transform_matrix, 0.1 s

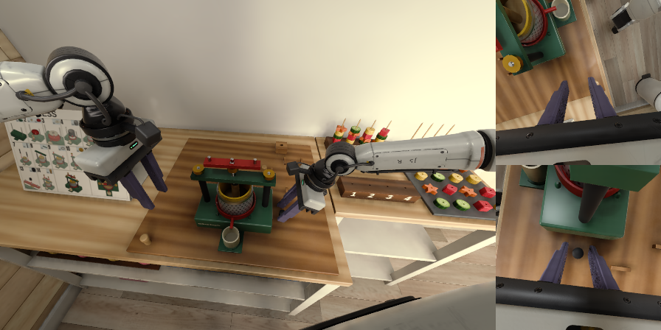R 418 -199 34, 12 35 -93, 94 -33 0, 39. L 439 130 204, -1 0 -100, -86 50 0, 39. Base. Head -14 45. Camera 149 -20 548, 69 -17 -71, -24 -97 0
right matrix: 0.311 0.942 0.124 0.418 0.874 -0.335 0.352 -0.199 0.373 -0.001 -0.928 0.034; gripper: 0.039
left matrix: -0.505 -0.863 -0.006 0.439 -0.863 0.505 -0.003 0.130 0.006 0.004 -1.000 0.204; gripper: 0.039
base: 0.000 0.000 0.000
head: -0.243 0.785

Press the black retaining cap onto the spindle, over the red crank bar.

right matrix: 0.311 0.942 0.125 0.418 0.874 -0.335 0.352 -0.199 0.373 0.000 -0.928 0.033; gripper: 0.009
head: -0.240 0.785
